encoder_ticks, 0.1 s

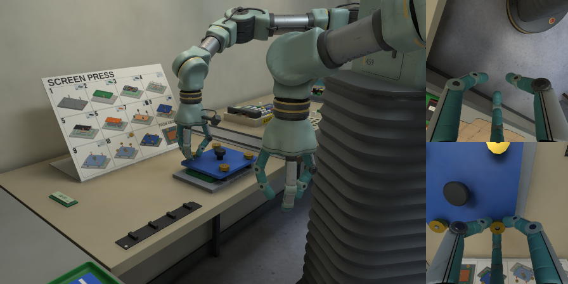R joints 92 16 -115 73 -103 79 -158, 579 -98 859, 0 0 -100, 98 17 0, 22, tips 0 -18 146, 17 10 147, -17 9 147. L joints 109 51 -124 112 -109 80 -130, 452 291 921, 0 0 -100, -96 -29 0, 36, tips 0 26 146, 23 -13 147, -23 -13 147. Torso joints 375. Base. Camera 675 832 1229, -16 -93 -34, -99 16 0
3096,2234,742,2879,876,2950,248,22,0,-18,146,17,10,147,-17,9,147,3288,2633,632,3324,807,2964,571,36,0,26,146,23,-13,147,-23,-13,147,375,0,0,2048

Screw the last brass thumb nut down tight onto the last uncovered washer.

3091,2236,750,2878,865,2959,416,25,0,-20,146,19,11,147,-19,10,147,3288,2632,632,3324,807,2964,571,37,0,27,146,23,-14,147,-23,-13,146,375,0,0,2048
